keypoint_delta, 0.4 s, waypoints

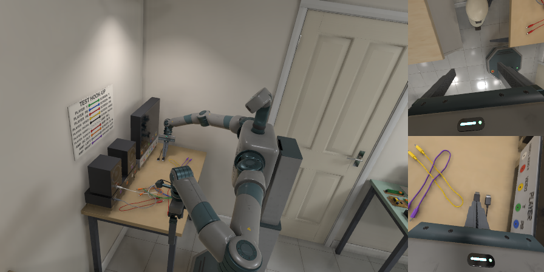R -178 1084 1676, -4 88 -48, -100 0 8, 2. L -9 802 717, 0 100 0, 16 0 99, 128. Base. Camera 1918, 6 46 89, 99 -13 0

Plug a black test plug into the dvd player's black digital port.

R507518500505499499496500500 L500500501 B500501500
